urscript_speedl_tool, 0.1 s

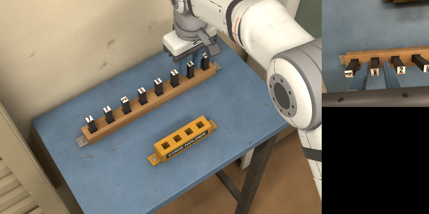R 36 794 628, 0 100 0, -83 0 -55, 28. Camera 854, -3 84 55, 100 4 0

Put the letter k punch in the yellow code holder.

speedl(in_tool([-0.004, 0.001, -0.003, 0.00, 0.00, 0.00]), a=5)
rq_move(255)
